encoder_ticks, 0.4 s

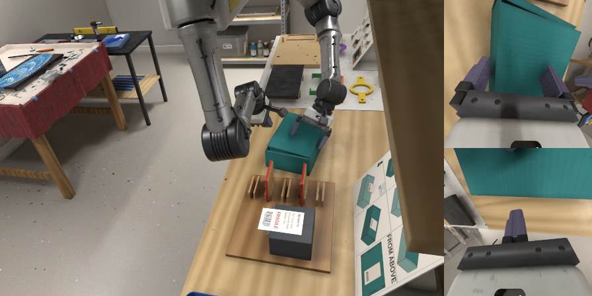R joints 14 22 -98 109 -6 -65 108, 134 37 964, 22 37 -90, -8 -91 -40, 0. L joints 45 21 -106 84 81 -46 -35, 282 11 934, -38 -36 -85, -92 15 35, 94. Torso joints 749. Base. Camera 385 -992 1688, -31 73 -61, 95 30 -12
2211,2302,935,3287,1984,1310,3276,0,2558,2282,843,2998,2972,1524,1648,94,749,0,0,2048

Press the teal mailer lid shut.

2205,2305,931,3365,1978,1232,3272,0,2550,2300,820,3048,2807,1587,1747,94,749,0,0,2048
